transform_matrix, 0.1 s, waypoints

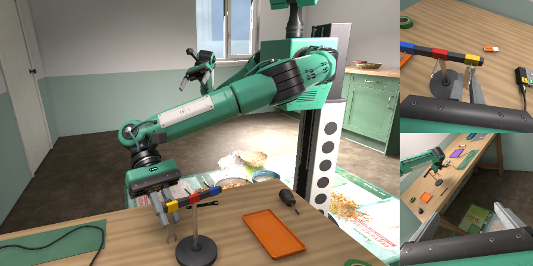R 511 5 272, 42 75 -50, 75 -60 -27, 110. L 641 679 98, -31 72 -62, 92 39 0, 13. Camera 629 1113 430, -12 -94 -33, -99 14 -3
right matrix: 0.506 0.751 0.424 0.511 0.265 -0.603 0.752 0.005 0.821 -0.268 -0.504 0.272; gripper: 0.110
left matrix: -0.243 0.919 -0.310 0.641 0.565 0.394 0.725 0.679 0.788 0.001 -0.615 0.098; gripper: 0.013

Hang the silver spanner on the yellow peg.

right matrix: 0.507 0.751 0.423 0.511 0.266 -0.603 0.752 0.006 0.820 -0.269 -0.505 0.271
left matrix: -0.243 0.919 -0.310 0.641 0.565 0.394 0.725 0.679 0.789 0.001 -0.615 0.098; gripper: 0.034
